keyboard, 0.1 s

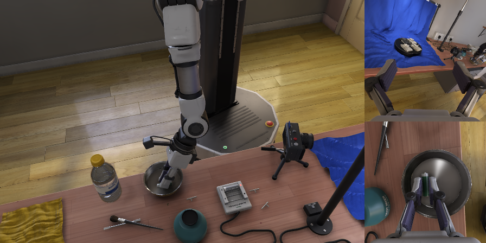R -83 741 468, -42 87 -25, -17 19 97, 11. L 747 506 956, -24 7 -97, -92 -33 20, 96. Camera 1473, -3 72 69, 100 4 0

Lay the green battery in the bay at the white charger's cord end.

R> r1 x11
